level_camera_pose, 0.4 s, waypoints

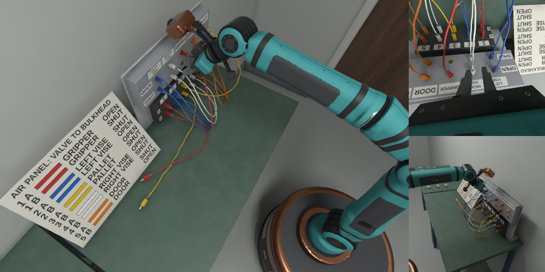R -43 604 593, -61 75 24, -34 2 -94, 23. Camera 897, 2 87 49, 100 -2 0
R489651398439575524466502406023

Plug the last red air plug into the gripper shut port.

R480672361432573496509503400023
